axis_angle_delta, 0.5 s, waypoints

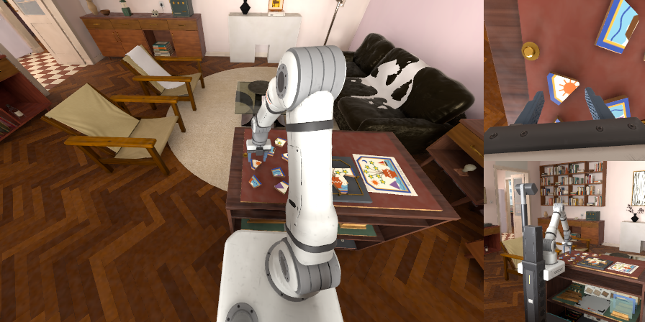R 530 103 883, 0 0 -100, 11 -99 0, 66. Base. Head 3 52. Camera -1 154 1530, 62 3 -78, 5 -100 0

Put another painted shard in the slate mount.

position: -0.1 0.0 -2.9; rotation: 0.06 -1.00 0.00 0.5
base: 0.0 0.0 0.0
